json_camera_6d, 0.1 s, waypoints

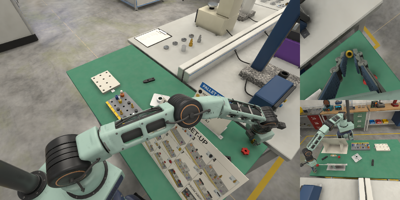R 542 211 808, 37 52 77, 26 74 -62, 19. Base. Camera 1655, -2 -64 -77
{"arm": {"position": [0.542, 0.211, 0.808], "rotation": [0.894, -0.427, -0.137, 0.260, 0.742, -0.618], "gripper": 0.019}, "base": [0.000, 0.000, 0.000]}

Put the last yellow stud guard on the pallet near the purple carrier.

{"arm": {"position": [0.537, 0.202, 0.797], "rotation": [0.894, -0.427, -0.136, 0.260, 0.741, -0.619], "gripper": 0.000}, "base": [0.000, 0.000, 0.000]}
